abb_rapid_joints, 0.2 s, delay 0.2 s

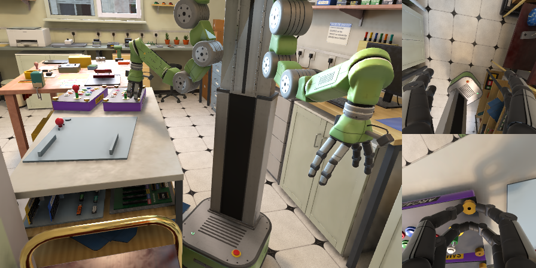R joints 91 -30 56 93 124 148 6, 92 -535 75, 6 -12 -99, 90 43 0, 17, tips 18 -16 145, 18 18 145, -18 4 140, -18 -4 140. L joints 38 -11 79 48 112 157 -144, 417 462 139, 0 0 -100, 79 -62 0, 126, tips 18 74 147, 18 -74 147, -18 -74 147, -18 74 147. Torso joints 748. Base. Camera 1109 442 494, -80 -45 -41, -50 86 3
T_ROB_R: MoveAbsJ [91.0,-29.7,56.1,93.4,124.2,147.7,5.6], vmax, fine, tool0;
T_ROB_R: g_MoveTo 17.4;
T_ROB_R: Set_thumb [18.3,-15.8,144.5];
T_ROB_R: Set_index [18.4,17.6,145.3];
T_ROB_R: Set_middle [-18.4,4.3,140.2];
T_ROB_R: Set_ring [-18.4,-4.5,140.1];
T_ROB_L: MoveAbsJ [38.3,-10.9,78.6,48.2,112.4,156.8,-143.9], vmax, fine, tool0;
T_ROB_L: g_MoveTo 126.1;
T_ROB_L: Set_thumb [18.4,74.0,146.6];
T_ROB_L: Set_index [18.4,-74.1,146.5];
T_ROB_L: Set_middle [-18.4,-74.1,146.5];
T_ROB_L: Set_ring [-18.4,74.1,146.5];
Set_torso [748.2];
Set_base [0.0,0.0,0.0];

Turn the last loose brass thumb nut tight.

T_ROB_R: MoveAbsJ [87.9,-25.3,48.6,98.3,111.5,152.8,53.3], vmax, fine, tool0;
T_ROB_R: g_MoveTo 2.7;
T_ROB_R: Set_thumb [18.4,24.3,115.9];
T_ROB_R: Set_index [18.4,-37.5,98.2];
T_ROB_R: Set_middle [-18.4,-35.0,105.3];
T_ROB_R: Set_ring [-18.4,34.4,105.1];
T_ROB_L: MoveAbsJ [38.3,-10.8,77.5,49.1,113.0,156.1,-143.4], vmax, fine, tool0;
Set_torso [752.3];
Set_base [0.0,-0.1,0.0];
